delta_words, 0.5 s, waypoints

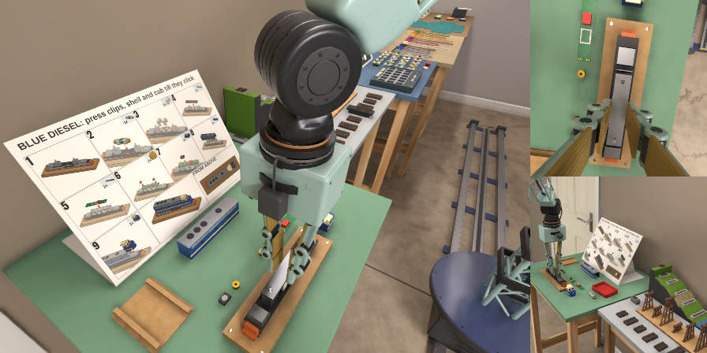R 40 428 295, 0 100 0, 84 0 -54, 23. Camera 505, 1 62 78, 100 -1 0

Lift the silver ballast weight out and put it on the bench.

R left 18 up 27 away 12 close 8
